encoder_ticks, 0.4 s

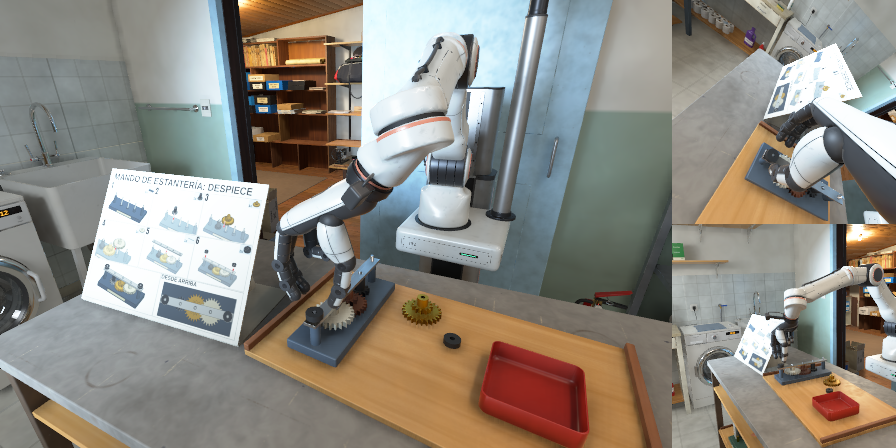R joints -7 35 71 -66 98 77, 716 -51 996, 0 1 -100, -2 -100 -1, 45, tips 21 33 176, 34 100 178, 9 99 178, -14 57 94, -31 55 85. Torso joints 484. Base. Camera 1104 209 1306, -80 -46 -38, -49 87 -2
1967,2449,2861,1294,3159,2924,45,21,33,176,34,100,178,9,99,178,-14,57,94,-31,55,85,484,0,0,2048

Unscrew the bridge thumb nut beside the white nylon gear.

1967,2452,2863,1296,3152,2928,44,21,33,176,34,99,178,9,98,178,-14,57,93,-30,55,85,484,0,0,2048
